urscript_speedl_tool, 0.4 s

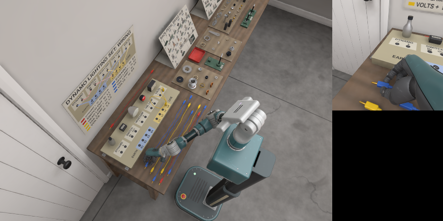R -88 1479 388, -31 84 -46, -89 -8 45, 1, tips 15 35 124, 16 58 125, 6 44 65, -10 41 59, -21 41 53. Base. Camera 1482, 2 89 46, 100 -2 0

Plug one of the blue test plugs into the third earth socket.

speedl(in_tool([-0.023, 0.043, -0.113, -0.17, -0.52, -0.97]), a=5)
rq_move(255)
set_thumb([0.000, 0.000, 0.000])
set_index([0.000, 0.000, 0.000])
set_middle([0.000, 0.000, 0.000])
set_ring([0.000, 0.000, 0.000])
set_little([0.000, 0.000, 0.000])
set_base([0.000, 0.000, 0.000])
